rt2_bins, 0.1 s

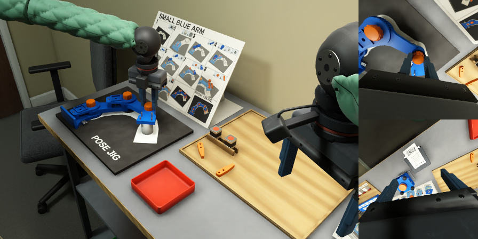R 526 -331 299, 0 0 -100, 32 95 0, 110. L 704 284 88, 0 0 -100, 38 -92 0, 30. Base. Camera 160 -435 663, 56 59 -58, 73 -68 1

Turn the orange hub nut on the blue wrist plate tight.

0 128 128 128 128 128 128 0 128 128 128 128 128 128 253 128 128 128
